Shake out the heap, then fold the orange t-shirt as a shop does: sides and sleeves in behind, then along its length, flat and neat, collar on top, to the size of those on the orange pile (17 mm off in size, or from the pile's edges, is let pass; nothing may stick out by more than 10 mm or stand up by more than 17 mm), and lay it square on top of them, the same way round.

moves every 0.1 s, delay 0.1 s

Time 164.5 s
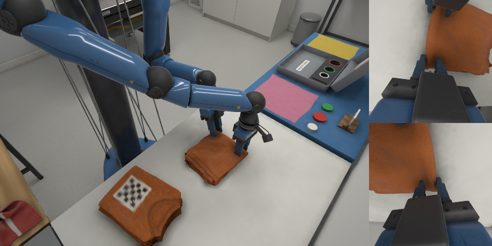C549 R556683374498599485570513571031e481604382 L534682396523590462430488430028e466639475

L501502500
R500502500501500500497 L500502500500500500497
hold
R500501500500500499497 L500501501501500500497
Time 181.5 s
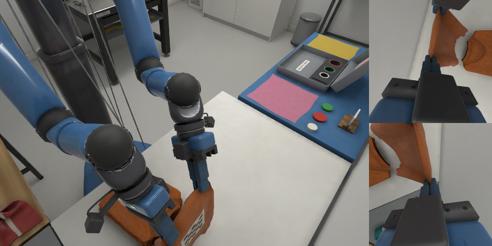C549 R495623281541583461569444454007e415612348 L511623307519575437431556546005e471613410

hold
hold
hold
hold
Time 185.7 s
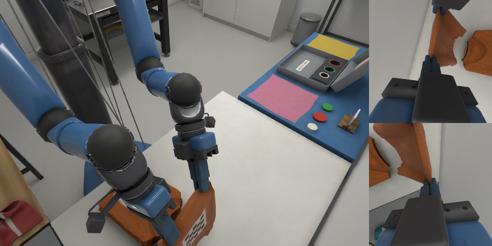C549 R495624281541583462569444454007e416612348 L512623307519575437431556546005e471613410

R497506504499500498500 L497506504499500498500
R495509507498500497500 L494509507498500497500
R493510509497500496500 L493510510497500496500
R491510511497500495500 L491510512497501495500
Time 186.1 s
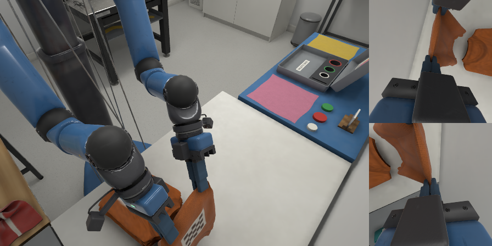C549 R494625282543581461568442455007e413615350 L511625308520574436432558545005e469615413

R490507512497500495500 L490507512497501495500
R488504512498500496500 L488504511497500496500
R487502511498500496500 L487502511498500497500
R486501509498500496500 L486501510498500497500
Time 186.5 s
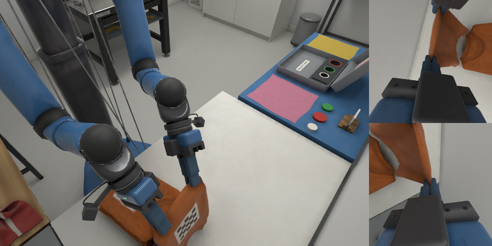C549 R490629288549576457564435458007e405621357 L506629313525569432437565542005e464621421

R484501509498500497500 L484501509498500497500
R484501510498500497500 L484501510498500497500
R485501510498501497500 L485501510498500497500
R485501510498501498500 L485501510498500497500
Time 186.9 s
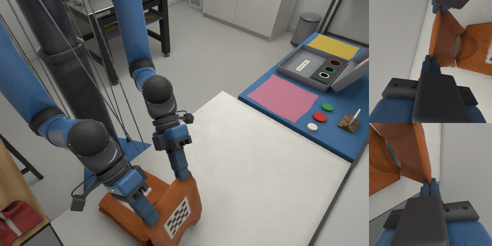C549 R483630292553572455560431460007e397625363 L499630318528566430440569540005e460624428

R485502510498500498500 L485502510498500497500
R486503510498500497500 L485502510498500497500
R486502509499500497500 L486502509499500497500
R489501507499500498500 L490502507499500498500
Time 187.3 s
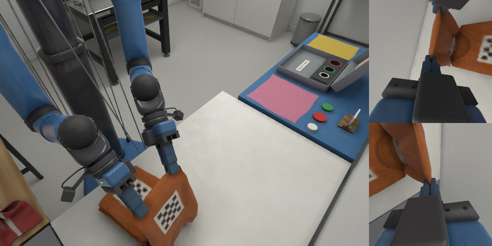C549 R476631296555568452557427462007e389627369 L493630322531562428443573538005e456626435

R494501504 L494501504
R498501502 L497501502
hold
R500500500500500499500
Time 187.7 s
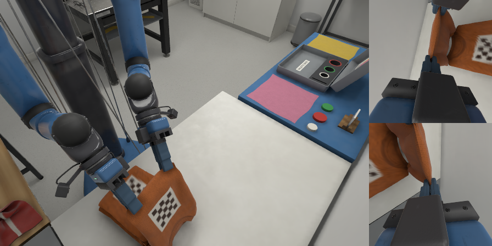C549 R473631298556567452556426463007e385628372 L489631324532561428444574537005e454627438

hold
hold
hold
hold
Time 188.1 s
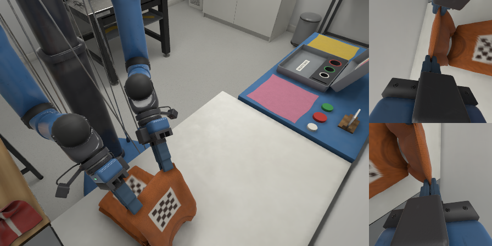C549 R473632298557567452556426463007e385628372 L489631324532561428444574537005e454627438

hold
L499499501
hold
hold
L500500500
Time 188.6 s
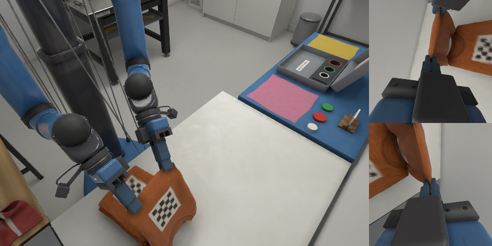C549 R473632298557567452556426463007e385628372 L489631324532561428444574537005e454627438

hold
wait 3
R497501502499500499500 L497500502499500499500
R493502505 L493502505499500498500
R489504507498500498500 L489505508498500497500
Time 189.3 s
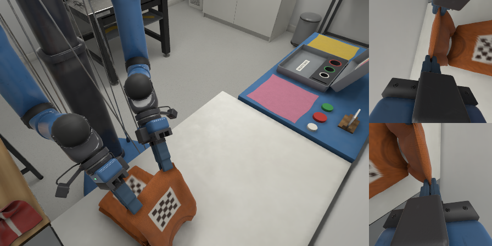C549 R473632299557566451555425463007e384628373 L489631324533560427444574537005e454627439

R487506509498500496500 L486507510498500497500
R485508510498500496500 L485507510498501497500
R486508509498500496500 L486508509498501496500
R487509509497500496500 L487510509498500496500
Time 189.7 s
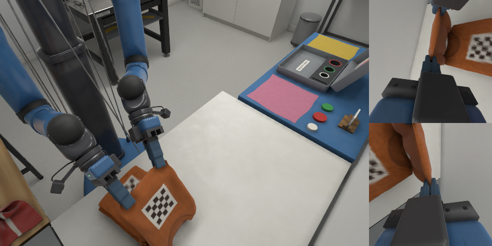C549 R468634302559563450553423465007e376629379 L484634328535558426447577535005e452628446

R487510509497500497500 L487510509497500497500
R487511508498500497500 L487510508497500497500
R488511508498500497500 L488511508498500497500
R488511508498500497500 L488512508498500497500
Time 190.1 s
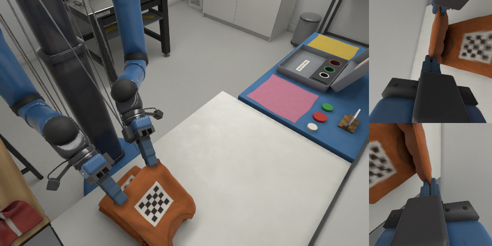C549 R462638306563558448549419468007e367629387 L478638332537553424451581532005e450629454

R489512508498501497500 L489512508498500497500
R489513507498501497500 L489513508498500497500
R489514507498500497500 L489514507498500497500
R490515507498500497500 L490515507
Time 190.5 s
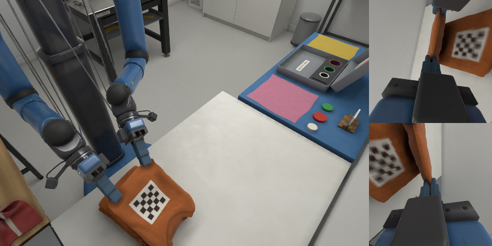C549 R457644309565554446545416470007e360627394 L473643335540549422455584530005e450629460

R491514507 L491515506499501498500
R491514506499500498500 L491515506499501497500
R491515506498500497500 L491515506498500497500
R491516506498500497500 L491515506498500498500
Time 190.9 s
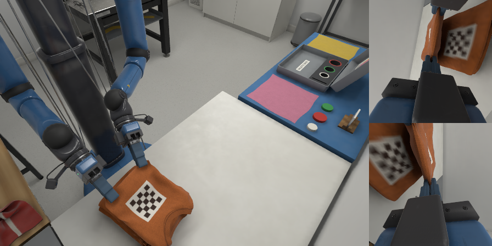C549 R452651312567550445542414472007e354625399 L468651338542545421459587528005e451629464

R491516506498500497500 L491516507499500498500
R491515506 L491515506499500498500
R492514505499500498500 L492514505498500498500
R494511504499500498500 L494511504499500498500
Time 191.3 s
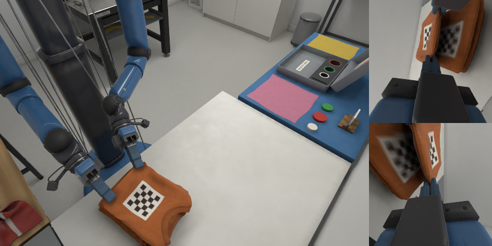C549 R448658315569546443538411474007e351623403 L464658341543542420462589526005e452629466

R496506503 L496507503
R498503501499500499500
L500501501499500500500
R500500500500500500500
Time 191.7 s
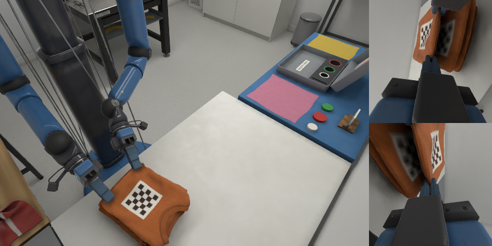C549 R446661316570544443536410476007e350622405 L462661342544541420463590525005e452629467

hold
hold
R502499499 L501500499 B498500500
R504499497 L503500497 B496499500
